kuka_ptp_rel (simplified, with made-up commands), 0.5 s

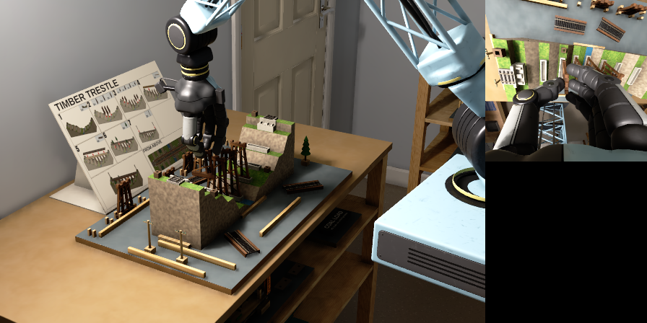R joints -38 34 -37 107 18 45 71, 691 77 203, 3 -12 -99, 21 -97 12, 4, tips 0 -14 176, 30 9 178, 0 14 179, -30 11 177. Torso joints 581. Base. Camera -278 1166 834, 56 -72 -42, -79 -61 -1

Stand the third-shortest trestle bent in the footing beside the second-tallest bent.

PTP_REL {A1 -0.25, A2 1.54, A3 -0.26, A4 0.60, A5 1.40, A6 -0.87, A7 3.26}
GRIP(0.0)
